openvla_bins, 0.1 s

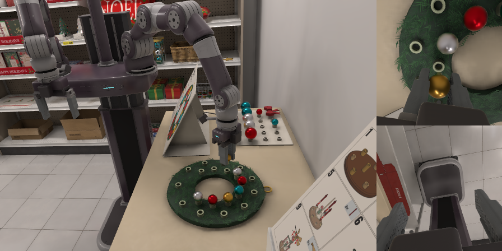R -428 -37 917, 8 88 46, -99 3 12, 94. L 133 111 930, 7 88 46, -71 38 -60, 28. Base. Camera 616, -8 -88 -46

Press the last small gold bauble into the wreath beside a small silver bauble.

128 128 128 128 128 128 255 128 132 130 128 128 128 0 128 128 128
